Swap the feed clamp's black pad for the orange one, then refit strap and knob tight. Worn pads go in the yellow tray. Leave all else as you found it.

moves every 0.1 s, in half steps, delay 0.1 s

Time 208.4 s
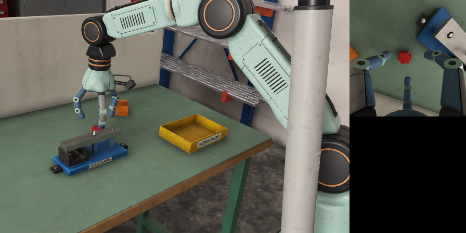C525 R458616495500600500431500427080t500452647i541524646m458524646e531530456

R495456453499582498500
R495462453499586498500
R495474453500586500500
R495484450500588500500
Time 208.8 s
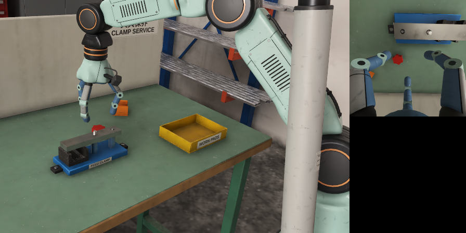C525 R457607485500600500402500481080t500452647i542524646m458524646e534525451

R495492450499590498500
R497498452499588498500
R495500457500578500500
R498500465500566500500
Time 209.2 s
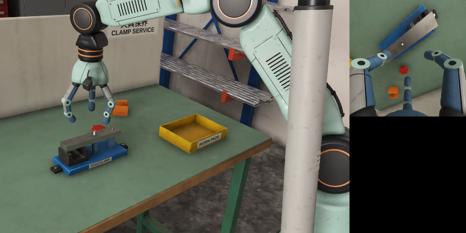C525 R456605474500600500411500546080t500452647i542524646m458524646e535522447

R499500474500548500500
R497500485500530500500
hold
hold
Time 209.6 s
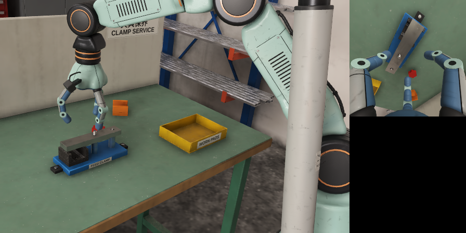C525 R455605469500600501430500571080t500452647i542524646m458524646e535520444

R500500500
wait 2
R500504500500502500500
R500510500
R500518500
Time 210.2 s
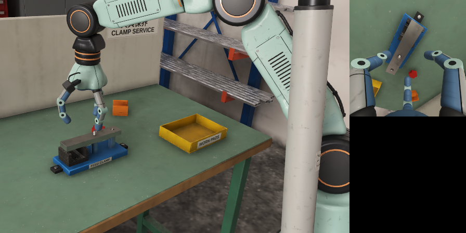C525 R455606469500600500431500572080t500452647i542524646m458524646e535521444

R500526500
R500530500
R499532498
R502526499
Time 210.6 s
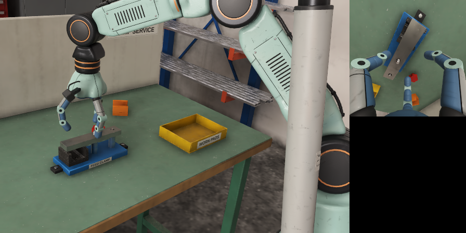C525 R455611469500600500431500572080t500452647i542524646m458524646e534522445

R500520500t500505500i496498500m504498500
R500512500
R500508500t500505500m504498500
Rt500505500i496498500m504498500
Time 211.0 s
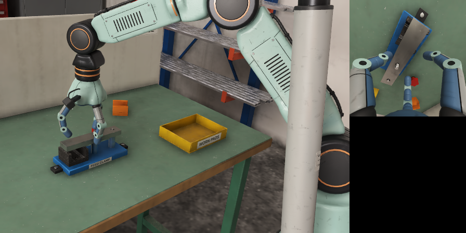C525 R455616469500600500431500572073t500456647i538522646m461522646e533523445

Rt500505500i496498500m504498500
Rt500499500i496498500m504498500
Rt500499500i496498500m504497500
Ri496498500m504497500
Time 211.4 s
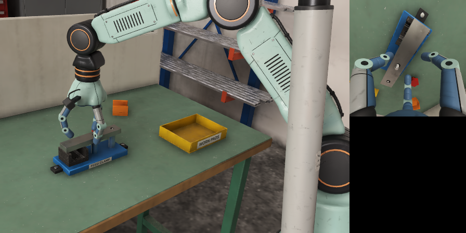C525 R455616469500600500431500572066t500457647i535520646m465520647e533523445

Ri496498500m504497500
Ri496498500m504498500
Ri496497500m504498500
Ri496497500m504498500
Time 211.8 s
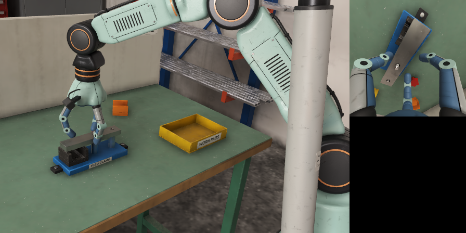C525 R455616469500600500431500572060t500456647i531518646m469518647e533523445

Rm504498500
Ri496498500m504498500
Ri496498500m504498500
Rm504498500
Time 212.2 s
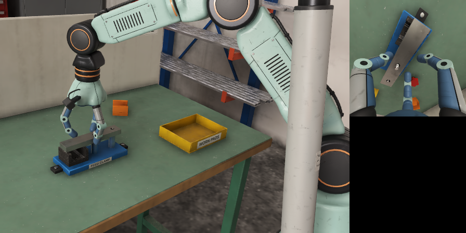C525 R455616469500600500431500572053t500456647i526515646m474515647e533523445

Ri496498500m504498500
Ri496498500m504498500
Rm504498500
Ri496498500m504497500
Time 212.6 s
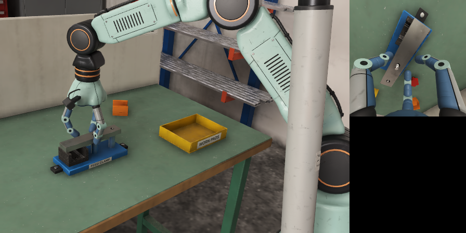C525 R455616469500600500431500572047t500456647i522513646m478513647e533523445

Ri496498500m504497500
Ri497498500m504497500
Ri496498500m504498500
Ri496498500m504498500
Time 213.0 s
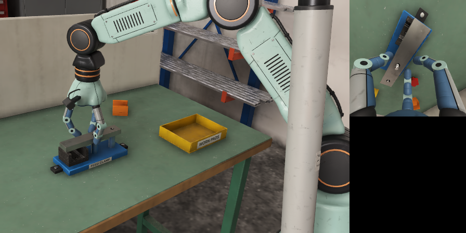C525 R455616469500600500431500572041t500456647i519511646m482510647e533523445

Ri496498500m505498500
Ri496497500m505498500
Ri496497500m505497500
Ri496497500m505497500
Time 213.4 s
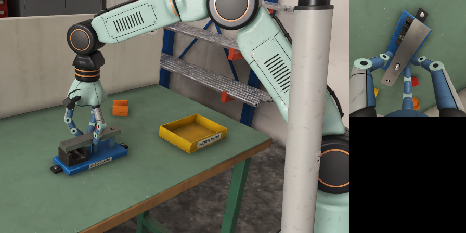C525 R455616469500600500431500572033t500457647i514508646m488507647e533523445

Ri496498500m505497500
Ri496498500m505497500
Ri496498500m505497500
Ri496497500m505497500
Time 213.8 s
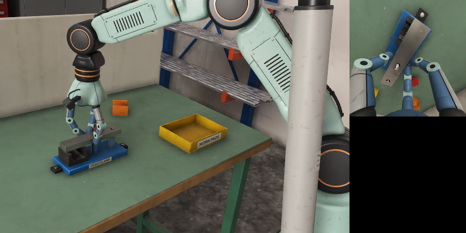C525 R455616469500600500431500572026t500457647i510506647m493504647e533523445

Ri496497500
Ri495497500
Rt500506499i493496496m508495495
Rt500518496i480489485m521488484
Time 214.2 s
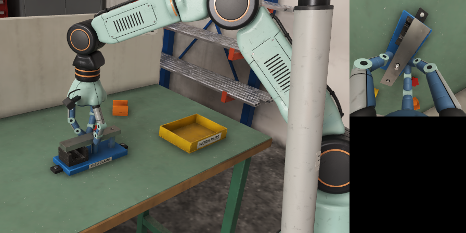C525 R455616469500600500431500572023t500456647i508504648m494503648e533523445

Rt500529491i470484473m532482471
Rt500531489i469483470m534482467
R500496500t500531489i468483470m534481467
R500490500m534481467
R500482500
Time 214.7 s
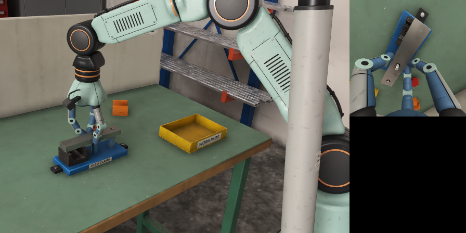C525 R455616469500600500431500572017t500460646i506502646m496502647e533523445

R500476500
R500470500
R500462500
R500462500
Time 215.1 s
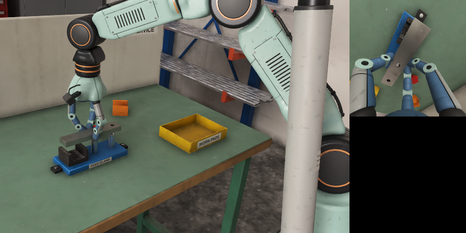C525 R455612469500600501431500572017t500460646i506502646m496501647e534522445

R503466498
R511472488
R520478477
R536488464
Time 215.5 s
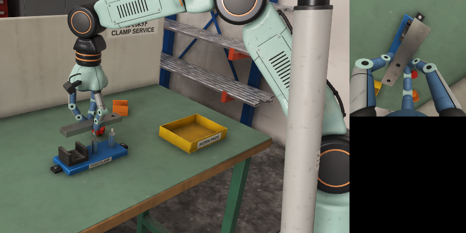C525 R457605467500600501430499572017t500460646i506502646m496502647e538518443

R546500454
R547516452
R544532454
R539548462
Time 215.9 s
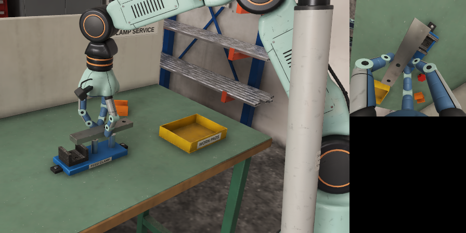C525 R465606458500600501431499572017t500460646i506502646m496502647e544513440

R535558467
R530558470
R524548474
R518536481
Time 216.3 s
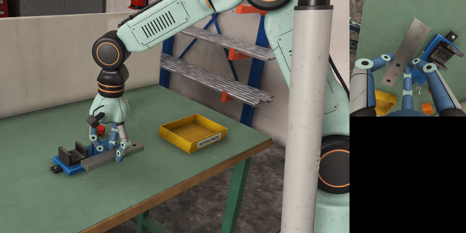C525 R473620450500600501430499572017t500460646i506502646m496502647e546511438

R511520491
R505508497
R502498499
hold
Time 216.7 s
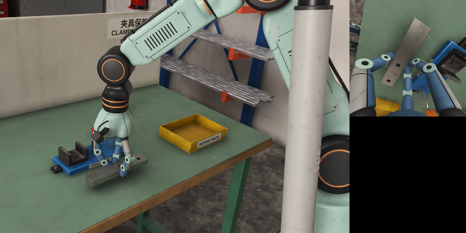C525 R475624448500600501430499572017t500460646i506502646m496502647e545512438

hold
R500502500
R500506500
R500512500
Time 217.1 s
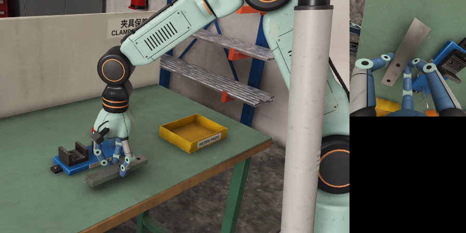C525 R475625448500600500430500572017t500460646i506502646m496502647e545512438

R500514500
R500512500
R502510499
R502506499
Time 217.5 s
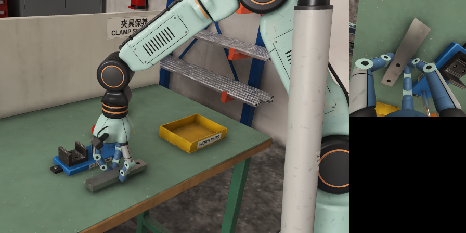C525 R475628448500600500430500572017t500460646i506502646m496502647e544513439

R500502500
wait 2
R500500500t500516496i482490487m519489486
Rt500501500i499500500m501500500
Rt500498500i502501500m498501500
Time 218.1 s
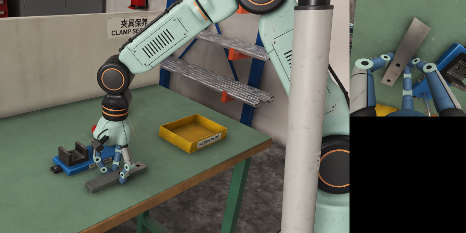C525 R475629448500600500430500572018t500459646i506502646m496502647e543513439

Rt500496500i503502500m496502500
Rt500491500i512508500m486508500
Rt500477499i529518500m469518500
Rt500477500i533520501m464522500
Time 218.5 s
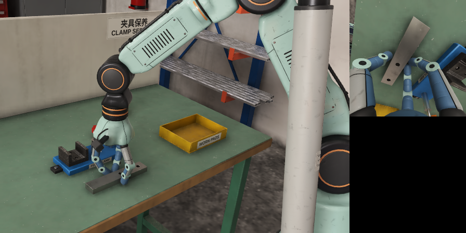C525 R475629448500600500430500572042t500448647i517509647m485508647e543513439

Rt500488500i528517500m468519499
Rt500501500i520513498m476514497
R500500500t500509500i514509498m489506498
R500496500t500510500i507505499m499500500
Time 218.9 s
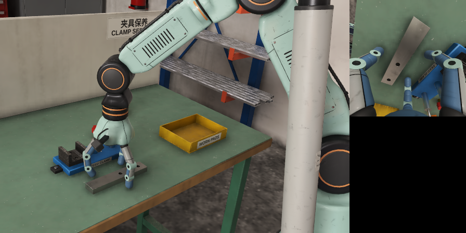C525 R475629448500600500430500572095t500437647i544525646m454527646e543513439

R500488500t500510500i499499500m504498501
R498476501501504502500t500508500i495497501
R492464503503510505500
R480452506509522511500
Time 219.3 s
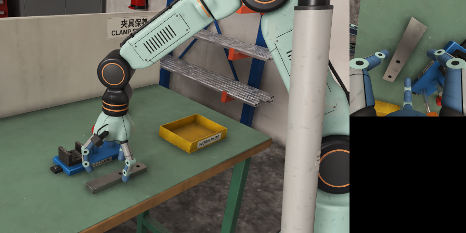C525 R475625448499600501432499574087t500448647i546526646m456526646e545512438

R468444510514536517500t500504500i496498500m503498500
R455444511518552527500t500507499i491495499m510494499
R445450515520566537500t500503500i497498500m503498500
R439464517517570544500t500509499i487493499m513493499
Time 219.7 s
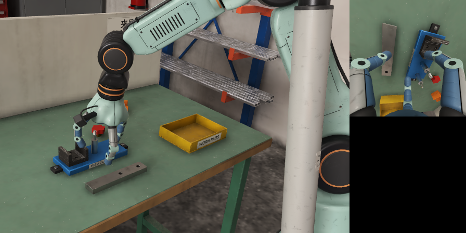C525 R464612451482597518468477592073t500454646i539522646m462522646e551508435

R439480517515570548500t500499501i502501501m497502501
R442492515511562548500m497502501
R452500511506550544500
R468502510503536534500
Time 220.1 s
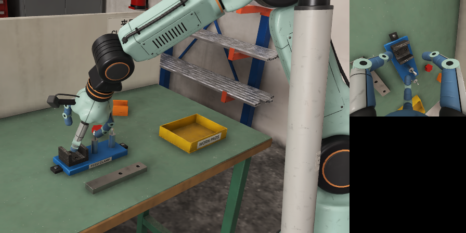C525 R453609455466587536516468593074t500455647i539522647m461523647e549509433

R480502506503522522500
R489500502501510512500
hold
hold
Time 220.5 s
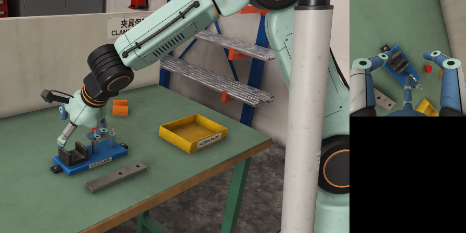C525 R449609456459581542534471589077t500454647i540523647m460523647e546510432

hold
hold
hold
R501502502
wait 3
R500504500
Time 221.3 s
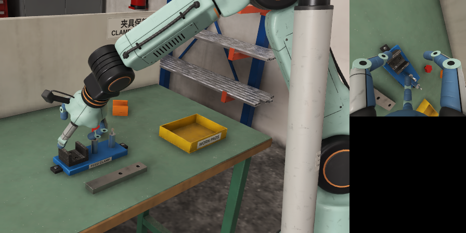C525 R449609456459581542534471589077t500454647i540523647m460524647e546510432

R501508502
R503516501
R502524499
R500530500
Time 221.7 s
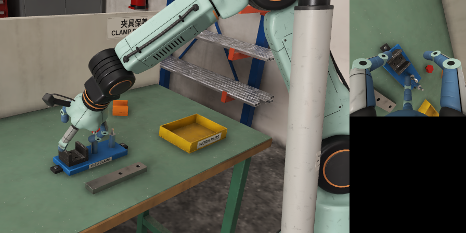C525 R449612456459581542534471589077t500454647i540523647m460524647e546510433

R500532500
R500528500
R500520500t500506500i495497500m505497500
R500512500t500512500i490494500m510494500
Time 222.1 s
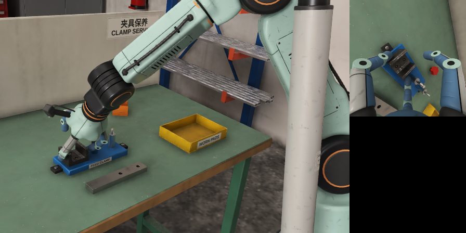C525 R449618456459581542534471589077t500454647i540523647m460523647e542512433

R500506500i490494500m510494500
Rt500507498i492495498m508495498
Rt500516495i482490493m518489493
Rt500526490i472484486m530481485
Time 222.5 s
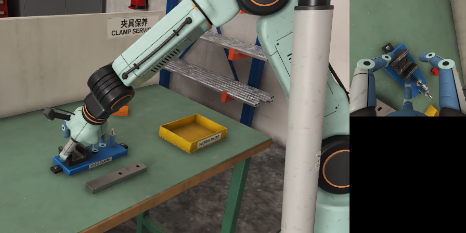C525 R449619456459581542534471589059t500461647i530517646m467520647e541513433

Rt500528489i474485486m531480484
Rt500531488i481489490m532477483
R501498504502500499500t500527491i497498500m525477487
Rt500522494i507504507m520479491
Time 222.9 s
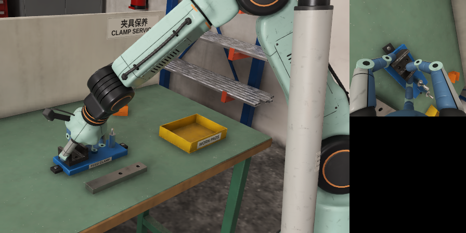C525 R449620456459581542535471589034t500463646i502501632m472522645e541513433

Rt500517496i513507509m515481494
Rt500512497i515509508m508484496
R501496504t500510498i513508506m506486498
R502494503t500510498i510506503m504488498
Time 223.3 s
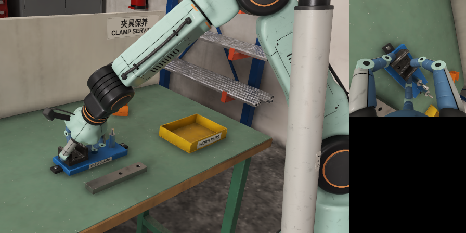C525 R449619456459581542535471589045t500462646i515509642m470521646e541513433

R501488502t500511498i504502501m507488497
R501482502t500516496i497498498m513486495
R504472502t500519495i492495497m518484493
R505462504t500520494i491495496m519483492
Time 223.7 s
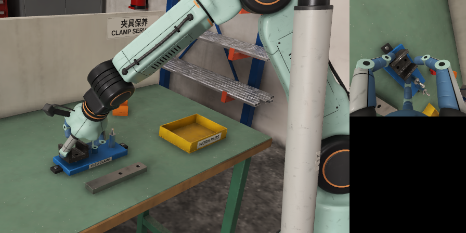C525 R449616457459581542534471589048t500462647i518511643m468521647e543512433

R510444508500498500500t500518495i495497498m518482492
R517430510500496500500t500514496i501500500m513481494
R524420518499494498500t500511497i506503502m509483495
R533418524499494498500t500509498i508505504m506485497
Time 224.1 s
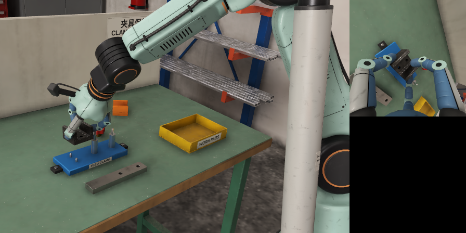C525 R453601459458581541532471590045t500463647i515509641m469522647e554506433

R545434535499492498500t500508498i508505503m505486497
R559454545499488498500t500510498i504502502m508486497
R572474553499486498500t500513497i498499499m512485495
R581490559499484498500t500516496i493496497m517483493
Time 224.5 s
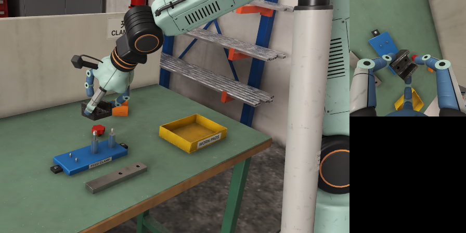C525 R463590467456582537525471593051t500462647i522512644m467520647e566502434

R586498563500484500500t500517495i492496496m518482492
R586500563500484500500t500516496i495497498m516482493
R583506562501482497500t500515496i499500500m514482494
R578512559501482497500t500512497i504502502m511484496
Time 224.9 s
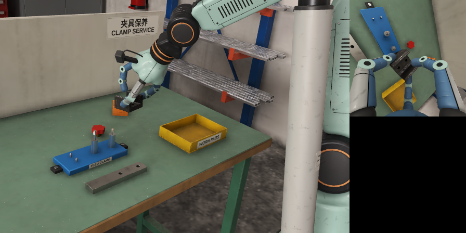C525 R484590482451582530511472595045t500463647i515509641m468521646e584498431

R576520555499484498500t500511497i505503502m510485496
R572526553500486500500t500510497i506503502m508486496
R572536553502484499500
R576544555502484499500t500512497i501500500m510485496
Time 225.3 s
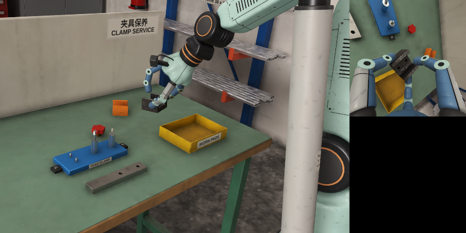C525 R499595492449582525501472596050t500463647i520511643m467521647e586497428

R577548557501484502500t500515496i495497498m515482494
R577548557501484502500t500518495i491495497m519480492
R568544551503486501500
R559538545503488501500t500517496i497498499m517481493
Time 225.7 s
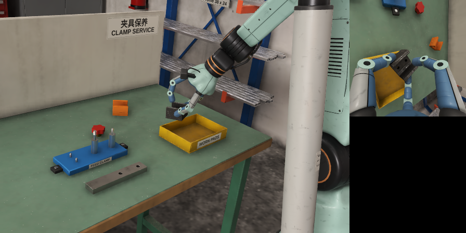C525 R516605505445581519490472595046t500463647i515509641m467520647e580498432

R545528535501490502500t500515496i502501501m515482494
R530518523t500513497i506504502m511484495
R514510510502498499500t500510498i508505503m508486497
R504504502t500509498i508505503m507488497
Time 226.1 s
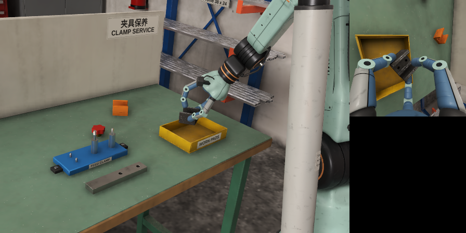C525 R524611511443581516485471594048t500463647i518510642m468521647e577501441

Ri505503502
Rt500512497i501500500m511486496
Rt500514496i495497498m514484494
Rt500515496i494496497m516483494
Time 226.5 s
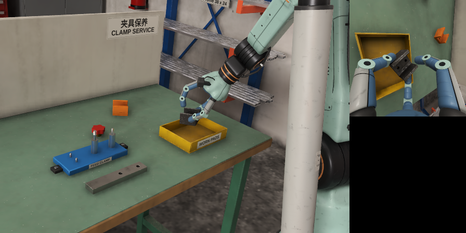C525 R525611511443581516485470594051t500463647i521512644m467520647e577501441

hold
R499500498i498499499m515484494
Rt500514497i501501501m513484495
Rt500513496m512485495
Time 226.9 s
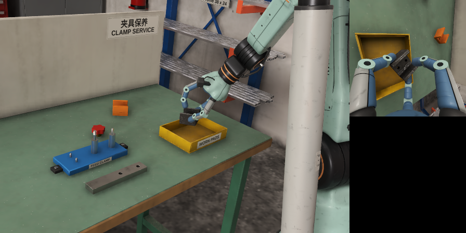C525 R524611511444581516485470594047t500463647i517510642m467521647e577501441

Rt500512497i503502502m511485496
Rt500511497i503502501m510486496
R500500500500502500500i503502501m509486496
R501502497500510500500t500510497
R499508496499520498500t500511497i500500499m511485496
R497518495499528498500t500514497i497498499m514484495
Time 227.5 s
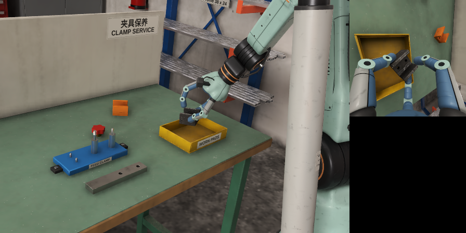C525 R524612511445581519490471595050t500463647i520512644m467520647e578500439

R497526495500530500500t500515496i495497498m516483493
R499534496501524502500m517482493
R501538497501516502500i498499499m515483494
R502534499500508500500t500513497i501501501m513484495
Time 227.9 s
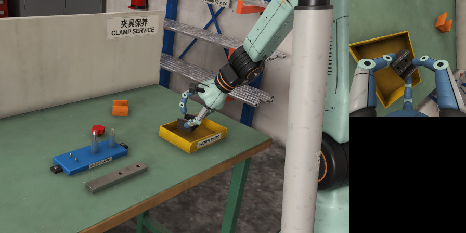C525 R524618510449581529508471595047t500463647i516509642m467521647e576501441

R502526499t500512497i503502502m511485496
R502516499t500511497i504502502m510486496
R500506500t500510497i504502501m509486496
Rm508486497
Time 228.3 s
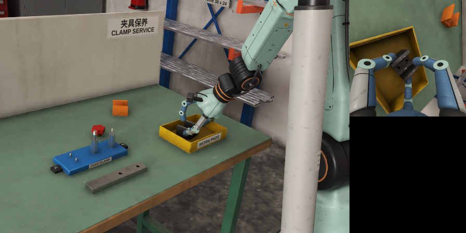C525 R524623510450581531510471595049t500463647i519511643m468521646e575502444

hold
Rt500514496i497498498m512483495
Rt500517495i493496497m516481493
Rt500511497i496497498m512489496
Rt500502500i501501501m502497500
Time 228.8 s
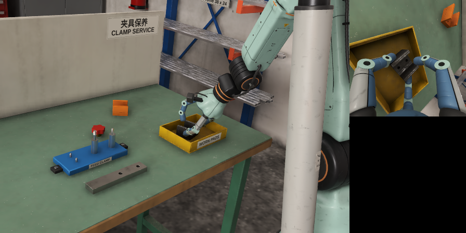C525 R524623510450581531510470595048t500463646i518511642m468521646e575502444

Rt500498500i506504502m498500500
R500498500t500496500i508505502m496500500
Rt500493500i511507502m493502500
R498498501t500480500i524514503m481508500
